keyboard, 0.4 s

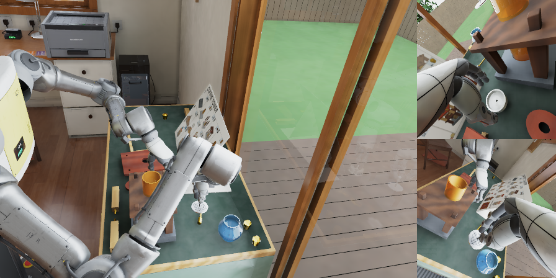R 35 654 650, 0 100 0, -18 0 98, 2, tips 17 41 134, 26 58 136, 7 60 135, -11 45 61. L -110 805 892, 0 100 0, -86 0 52, 74, tips 11 -6 134, 25 -96 135, 7 -96 135, -11 -44 71. Base. Camera 866, 5 57 82, 100 -9 0

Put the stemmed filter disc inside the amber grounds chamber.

R> a82 r57 w41 q10 x2 ring 0 1 0 L> a1
